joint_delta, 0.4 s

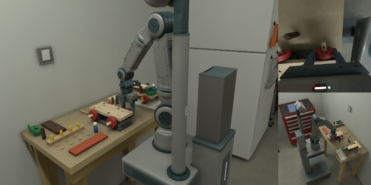R joints -17 0 -23 140 0 40 -97, 349 -31 58, 0 0 -100, -100 0 0, 56. Torso joints 456. Base. Camera -415 744 575, 62 -71 -35, -76 -64 -5

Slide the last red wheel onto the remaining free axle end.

R500500500500500500500512 B500500500
